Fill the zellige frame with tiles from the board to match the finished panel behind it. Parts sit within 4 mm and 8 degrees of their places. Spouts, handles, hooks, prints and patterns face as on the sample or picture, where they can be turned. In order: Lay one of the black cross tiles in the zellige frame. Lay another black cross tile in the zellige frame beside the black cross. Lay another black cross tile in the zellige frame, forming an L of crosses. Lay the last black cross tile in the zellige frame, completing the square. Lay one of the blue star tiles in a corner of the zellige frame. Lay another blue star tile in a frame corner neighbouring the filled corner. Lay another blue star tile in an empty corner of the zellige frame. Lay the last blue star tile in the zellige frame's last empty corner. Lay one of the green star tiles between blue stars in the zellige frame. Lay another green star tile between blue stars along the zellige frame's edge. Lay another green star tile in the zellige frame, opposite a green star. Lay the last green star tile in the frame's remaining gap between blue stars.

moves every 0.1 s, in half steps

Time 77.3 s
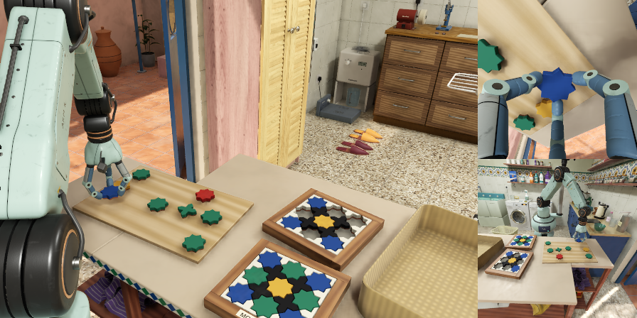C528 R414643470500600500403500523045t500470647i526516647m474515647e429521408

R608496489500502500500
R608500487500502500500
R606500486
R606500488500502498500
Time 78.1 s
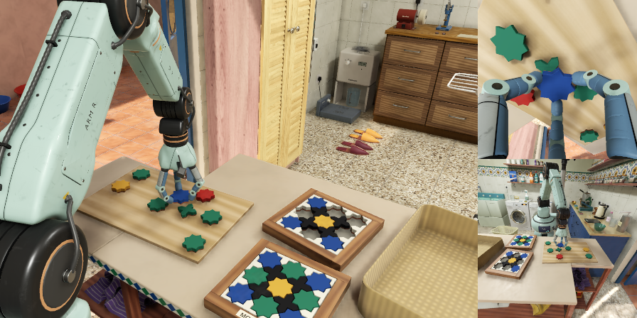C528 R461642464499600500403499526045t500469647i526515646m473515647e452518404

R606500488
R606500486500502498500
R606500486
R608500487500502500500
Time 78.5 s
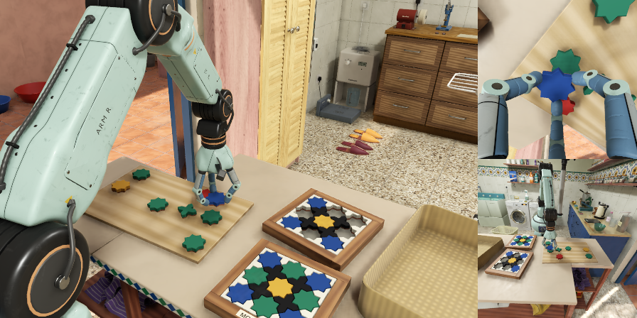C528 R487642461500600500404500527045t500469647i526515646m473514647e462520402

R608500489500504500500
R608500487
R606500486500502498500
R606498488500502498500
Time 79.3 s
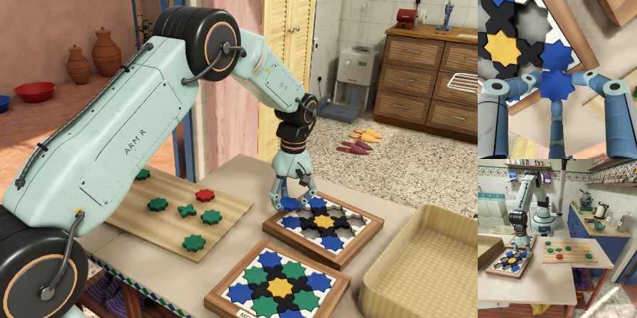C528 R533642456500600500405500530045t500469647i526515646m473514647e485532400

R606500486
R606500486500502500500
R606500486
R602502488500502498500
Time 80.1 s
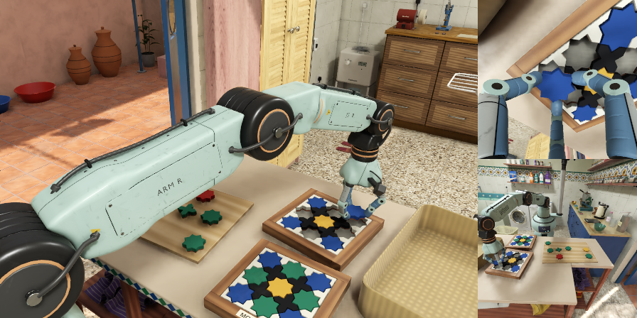C528 R571645452500600500406500533045t500469647i526515646m473514646e506563397

R512514500
R502506502
R500504500
hold
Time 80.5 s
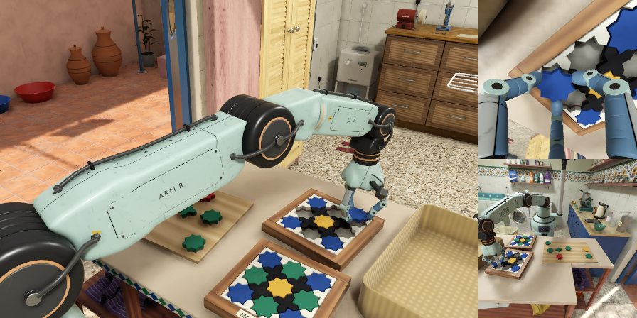C528 R572646452500600500406500533045t500469647i526515646m473514646e507566397

R500500500500502500500
hold
hold
hold
R502502502500498500500
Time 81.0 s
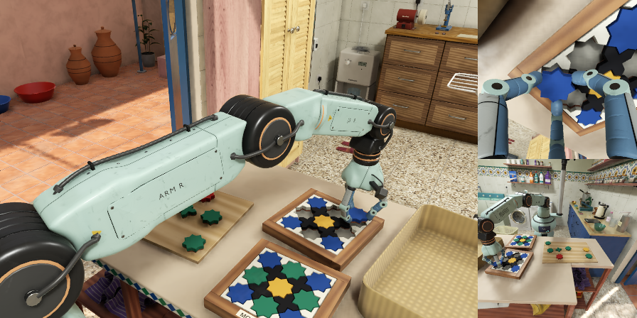C528 R572646452500600500406500534045t500469647i526515646m473514646e507566397

R504508504
R502512504
R502512502
R500508500
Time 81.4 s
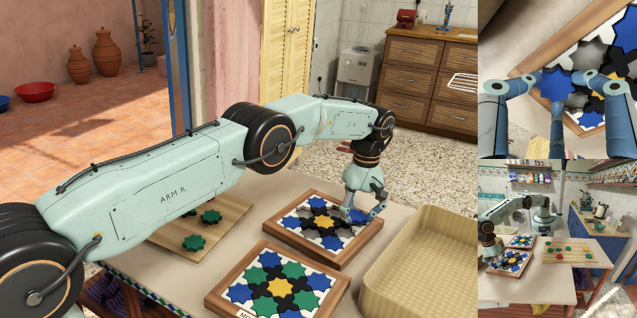C528 R573648452500600500405500533045t500469647i526515646m473514646e507570397

hold
R500500500
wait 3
Rt500503499i499498499m502498499
Rt500501500i499500500m501500500
Rt500498500i502501500m498501500
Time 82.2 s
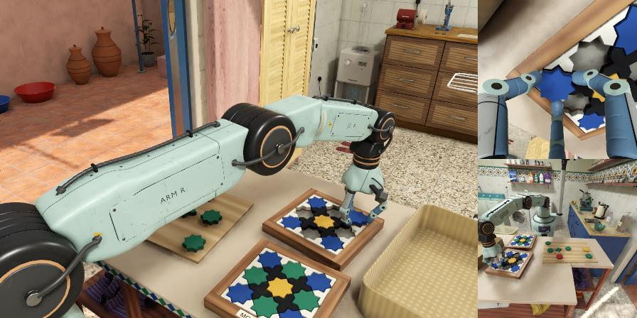C528 R572649452500600500405500533046t500468647i527515646m473515647e507570397

Rt500496500i504502500m496502500
Rt500494500i506503500m494503500
Rt500495500m495503500
Ri503502500m497502500
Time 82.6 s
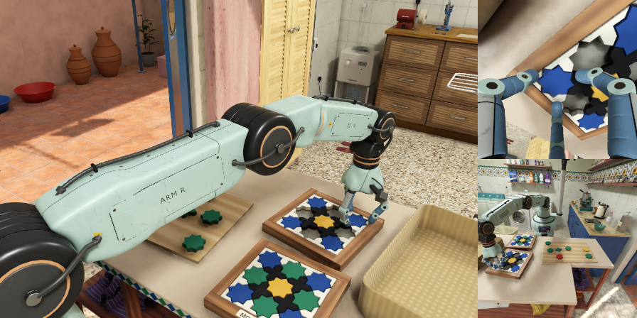C528 R572649452500600500405500533059t500462647i532518646m467518647e507570397

Rt500499500i501501500
R500490500
R500474500
R482466502
R450472504500502500500
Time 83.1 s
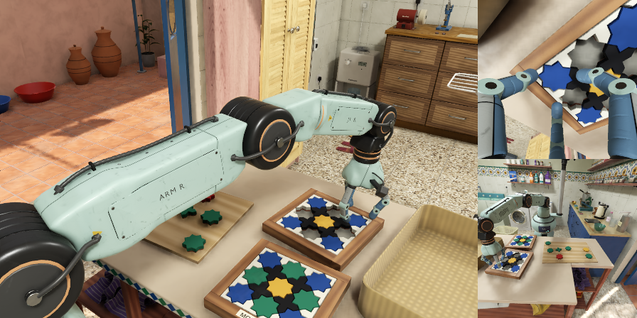C528 R571645452500600500406500533059t500462647i533518646m467518647e506565397

R420480506500504500500
R402490508500504500500
R396496508
R392500505498504500500
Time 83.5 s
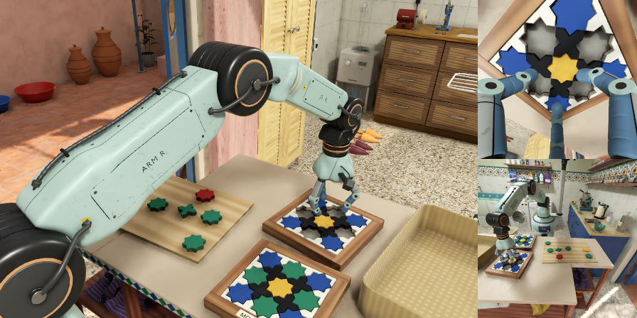C528 R552642454501600501406501535059t500462647i533519646m467518647e495543398

R390500505
R390500507500504502500
R394500508
R392500507498502502500
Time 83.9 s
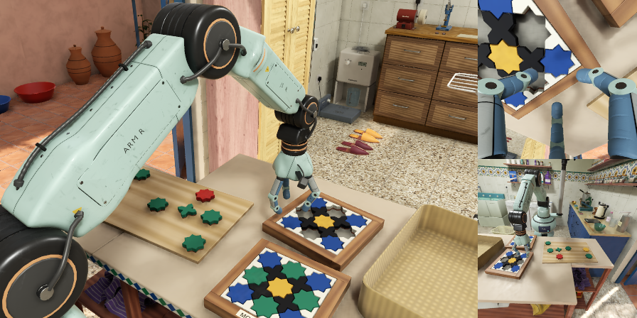C528 R531642455501600501407501537059t500462647i533519646m467518647e483530399

R392500507498502502500
R392500507500504502500
R394500506500504502500
R392500507
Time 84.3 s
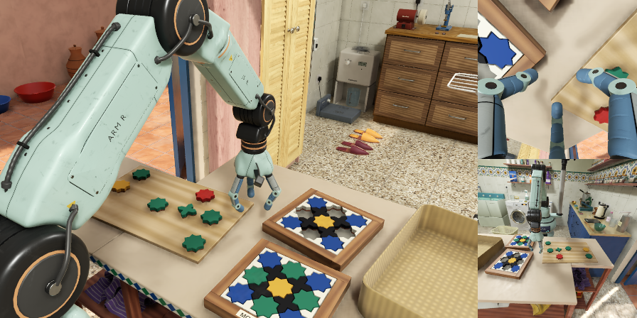C528 R505642456501600500408500540059t500462647i533519646m467518647e472522400

R396504508498504502500
R404510506
R422518506500502500500
R448526504500502500500
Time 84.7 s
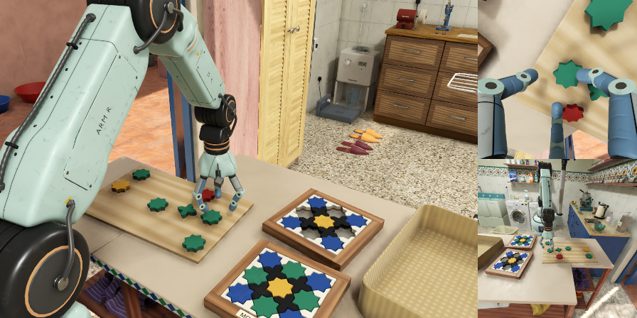C528 R484644457501600500409501541059t500462647i533519646m467518647e463519401

R474526502500502502500
R492520500
R500510500
hold
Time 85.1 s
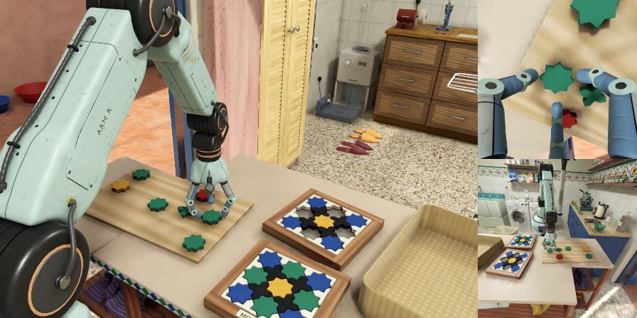C528 R481648457500600500409500542059t500462647i533519646m467518647e462521403

R500500500
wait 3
R498504498500502500500
R496508498
R498520498500502500500
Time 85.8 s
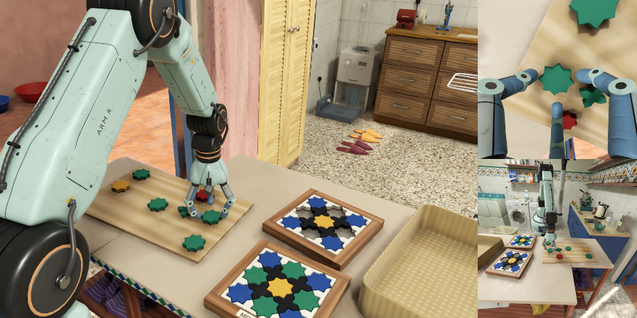C528 R481649457500600500410500543059t500462647i533519646m467518647e462521404

R500528500
R500522500
hold
hold
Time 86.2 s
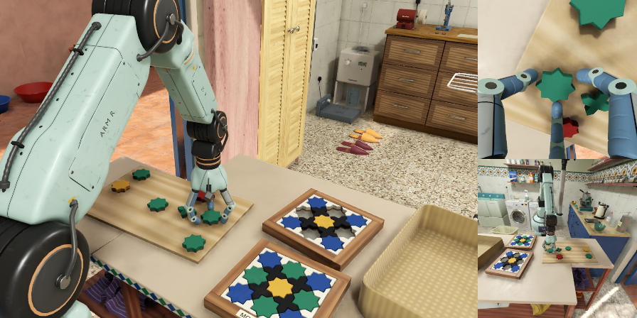C528 R481653457500600500410500544059t500462647i533519646m467518647e463524406

hold
Rt500506500i495497500m506497500
Rt500513500i490494500m511494500
Ri490494500
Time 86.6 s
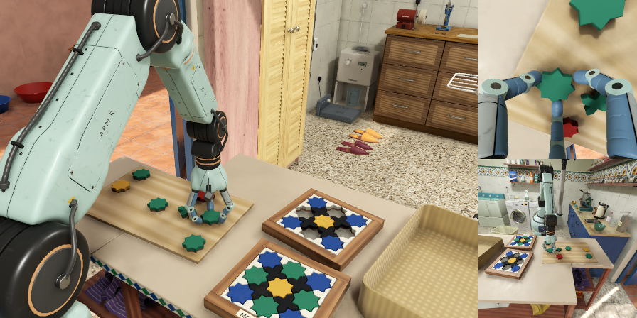C528 R481653457500600500410500543046t500469647i528516647m473516647e463524406

Rt500505500i496498500m504498500
Rt500502498i496498498m504497498
Rt500503497i496497497m505496497
R500498500
R500484500m504497498
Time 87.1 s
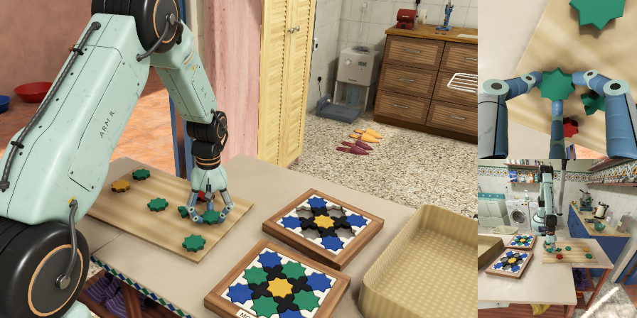C528 R481653457500600500410500543045t500469646i526515646m474515647e463524405

R504468500i497498499
R522454500500498500500
R544452502500496500500
R570464504500496500500
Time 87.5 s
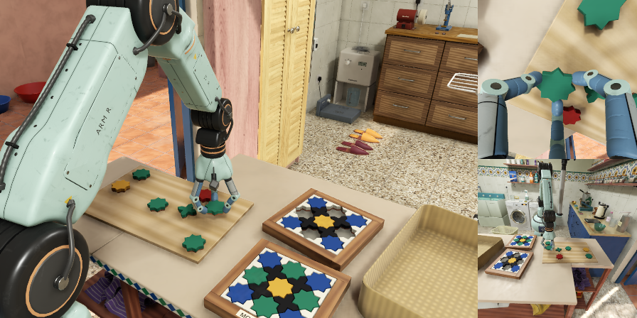C528 R485644457500600500409500542045t500469646i526515646m474515646e463520402

R590482504500496500500
R598494504500496500500
R598498504500496500500
R600500504500496498500
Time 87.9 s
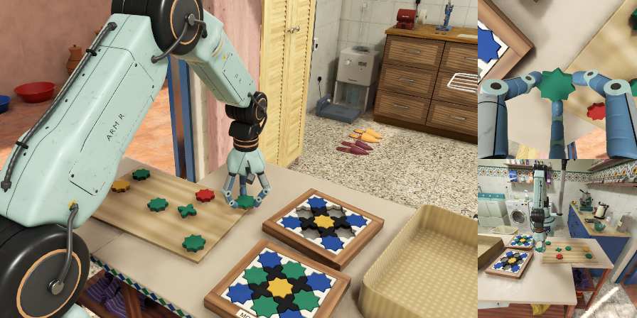C528 R505642459499600500408500539045t500469646i526515646m474515646e473524401

R600500506500496498500
R600500506500496498500
R598502504500496500500
R592504504502494500500
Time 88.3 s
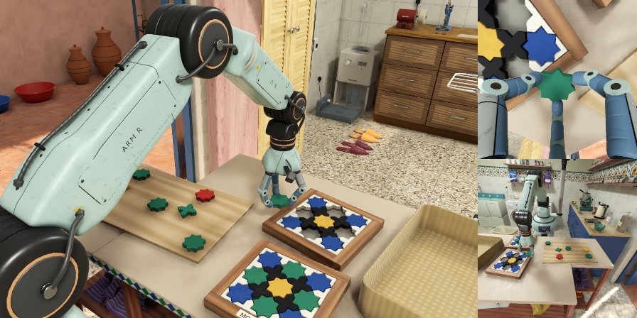C528 R524642460500600500407500537045t500469646i526515646m474515646e483533402

R582508504t500504499i498497499m503496498
R562514502500496498500
R540520502
R518516502
